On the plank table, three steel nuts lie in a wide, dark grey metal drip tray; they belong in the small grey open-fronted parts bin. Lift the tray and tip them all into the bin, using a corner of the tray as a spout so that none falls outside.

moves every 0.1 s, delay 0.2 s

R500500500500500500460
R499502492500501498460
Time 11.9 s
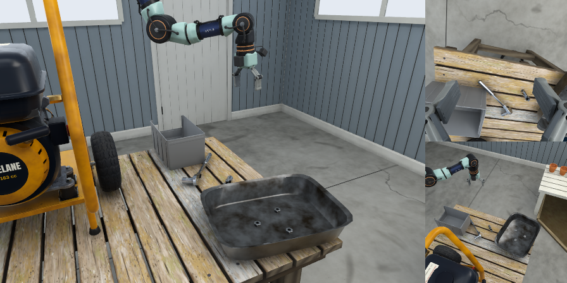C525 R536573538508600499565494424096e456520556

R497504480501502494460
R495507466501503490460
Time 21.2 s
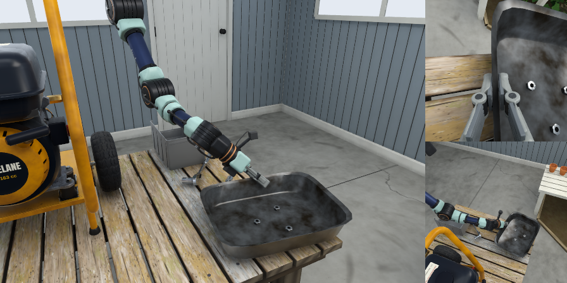C525 R541625457574567497525468409006e454571519

R501460499
R501458498
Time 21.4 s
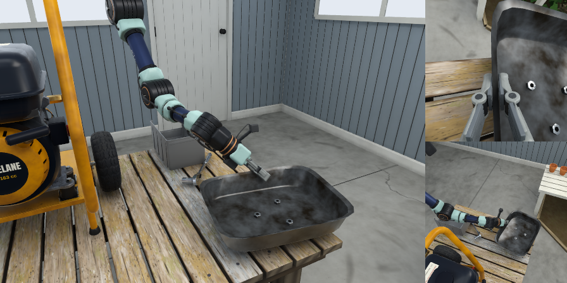C525 R541618457574567497525468409006e453572520

R501459499
R502460499
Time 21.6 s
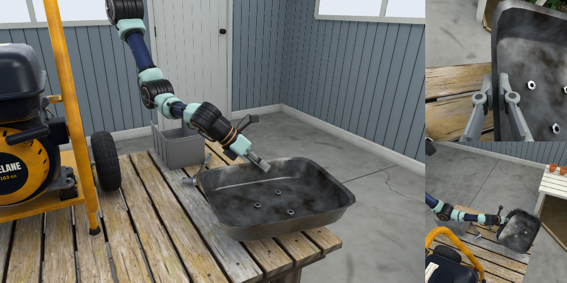C525 R541611457574567497525468409006e453573520

R502462498
R501466498
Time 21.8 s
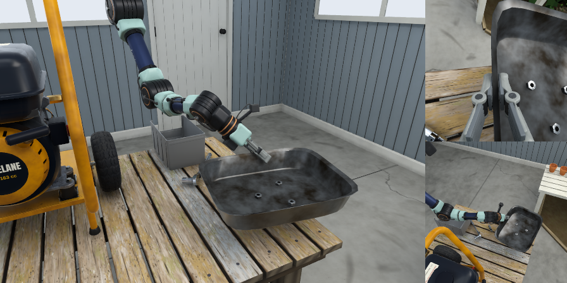C525 R541602457574567497525468409006e453572520

R501471499
R501482499
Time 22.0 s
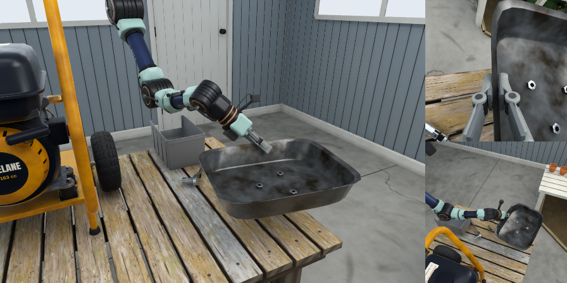C525 R541595457574567497525468409006e454571519

hold
hold
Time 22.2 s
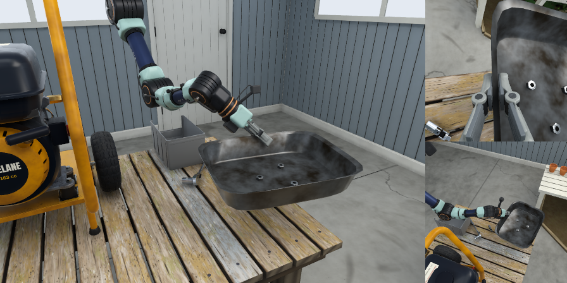C525 R541589457574567497525468409006e455570518

hold
hold
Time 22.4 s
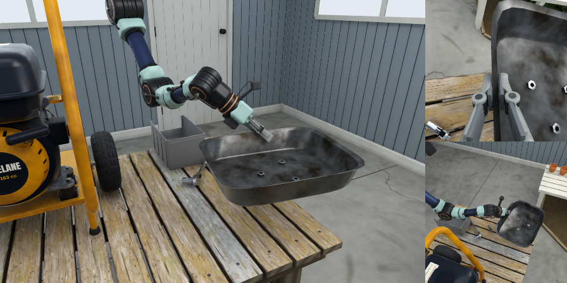C525 R541588456575567497525468409006e455570518

R500499500497500500500
B497499500
R500499500497500499500 B490497500
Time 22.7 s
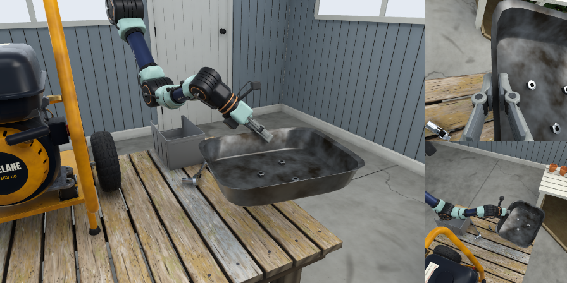C525 R541588456575567497525468409006e455570518

R500499500497500499500 B478494500
R499499500 B466490500
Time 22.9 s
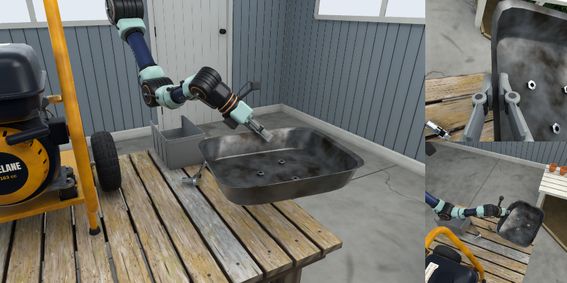C525 R541588457575567496525467409006e455570518

B456487500
B447485500
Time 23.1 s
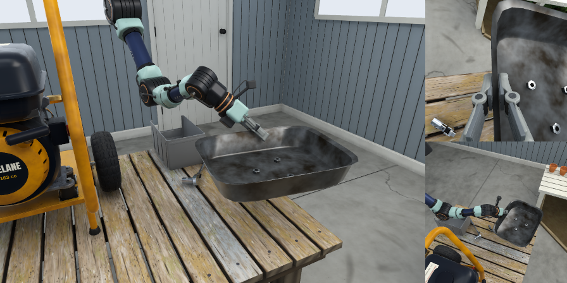C525 R538588461575566496525466409006e452570521

B441483500
B437482500
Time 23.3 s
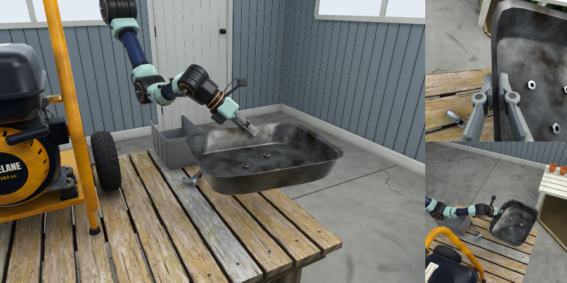C525 R531588468575566496525466409006e446570528

B434481500
B434482500
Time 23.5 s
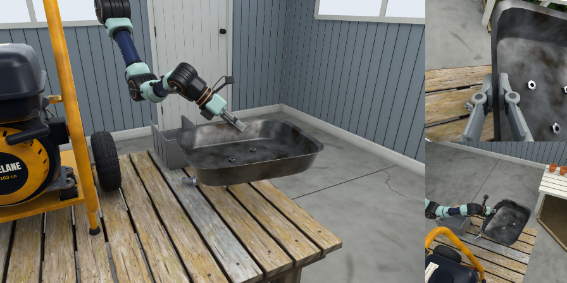C525 R522588478575566496525466409006e437570538

B438483500
B444484500
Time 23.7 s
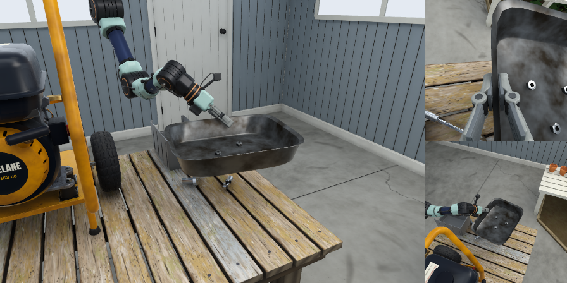C525 R512588490575566496525466409006e428570548

B451485500
B459488500
